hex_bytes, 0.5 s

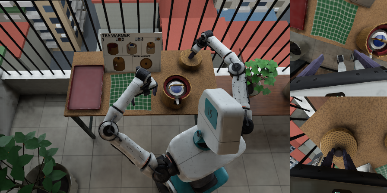R 342 1251 934, -16 98 14, -67 0 -74, 35. L -13 1096 510, 0 100 0, 89 0 46, 128. Base. Camera 1335, 0 90 43, 100 1 0

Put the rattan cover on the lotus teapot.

7CB96C4FF7DD7F6715CDA800800800800800800000800800800
